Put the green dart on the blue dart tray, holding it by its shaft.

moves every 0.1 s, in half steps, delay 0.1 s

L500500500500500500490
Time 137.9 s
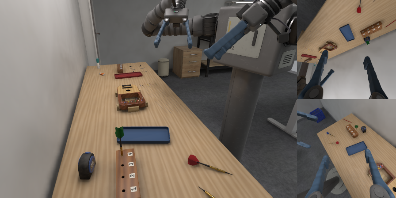C525 R524529439484575435403500524124e501518547 L551530397436574518451478416124e635524326

L486510491502498501500
L466524476504496500479
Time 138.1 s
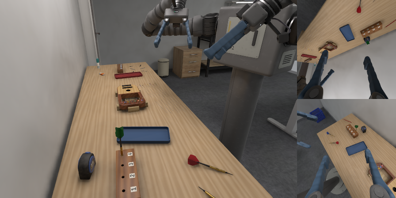C525 R524529439484575435403500524124e501518547 L550530397435574518451478416124e635524326

L441544458506492502500
L422558444509490501471
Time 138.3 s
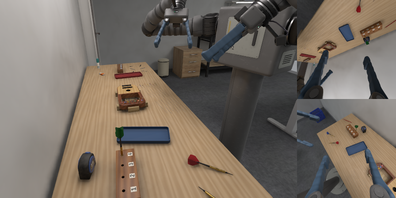C525 R524529439484575435403500524124e501518547 L546533394435574519452480415103e635526326

L412566437511488502500
L407570434511486502490
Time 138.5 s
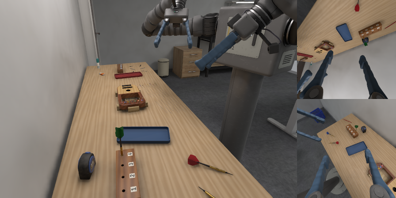C525 R524529439484575435403500524124e501518547 L539539389434573519455482412093e636531327

L407572434510486504500
L407572434510486504490
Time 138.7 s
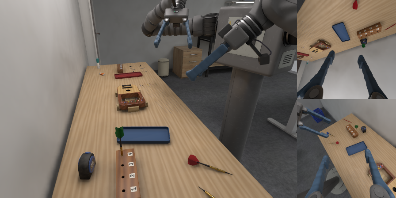C525 R524529439484575435403500524124e501518547 L531545383434572519458485410083e635535328

L407574437510488504500
L406576439511488505490
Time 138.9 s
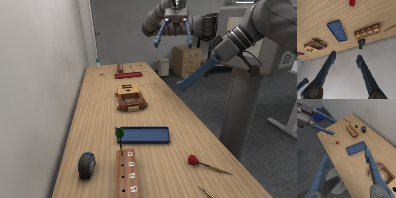C525 R524529439484575435403500524124e501518547 L523551378432571519462488409073e634539329

L405578440511486505500
L407580441511486505489
